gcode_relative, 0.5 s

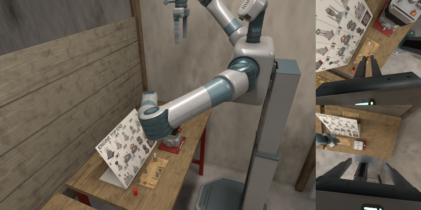R 438 -60 705, 0 0 -100, 0 -100 0, 128. L 486 307 231, 0 0 -100, -78 -62 -1, 17. Base. Camera 50 1110 977, 38 -78 -50, -91 -40 -6

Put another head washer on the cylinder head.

T2 G91 G1 X3.5 Y-115.4 Z15.2 A-0.1 B0.0 C-15.6 S0.5
